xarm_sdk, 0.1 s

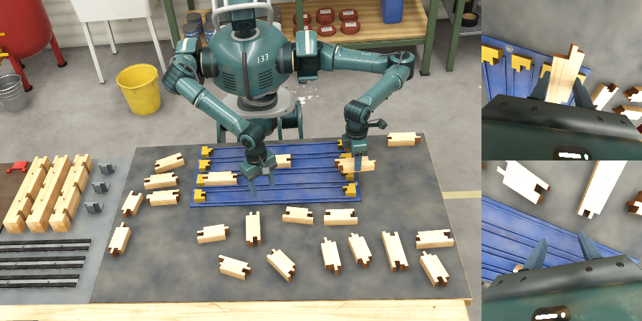R 494 56 84, 7 6 -100, 60 -80 -1, 59. L 404 360 100, 1 1 -100, 99 10 1, 43. Base. Camera 1688 226 1332, -72 -14 -68, -8 99 -12
right.set_servo_cartesian([494.2, 55.6, 84.2, -179.6, -5.3, 36.6])
right.set_gripper_position(459)
left.set_servo_cartesian([404.0, 360.3, 100.0, 179.6, -0.3, 95.7])
left.set_gripper_position(335)
base.move(0.0, 0.0, 0.0)

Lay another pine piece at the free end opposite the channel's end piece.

right.set_servo_cartesian([554.1, 41.4, 76.2, -179.8, -7.1, 20.1])
left.set_servo_cartesian([388.1, 302.3, 100.0, 179.7, 0.2, 92.7])
left.set_gripper_position(260)
base.move(0.1, 0.0, 0.0)
